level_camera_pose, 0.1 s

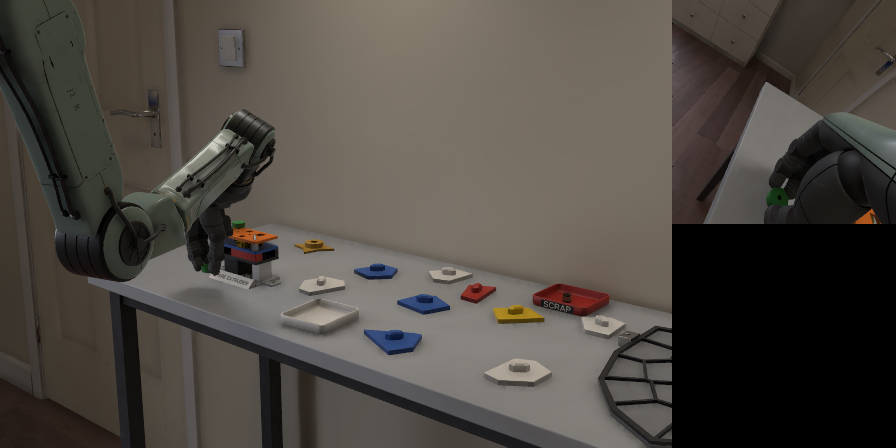R -226 438 1504, 0 100 0, -56 0 83, 17, tips 20 36 148, 31 73 150, 8 72 149, -14 49 71. Camera 499, 0 24 97, 100 1 0
R444610626500600500444500583017t500500500i500500500m500500500r500500500

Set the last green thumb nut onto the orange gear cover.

R445598627500600500436500577002t500509498i499495499m500497499r500501498
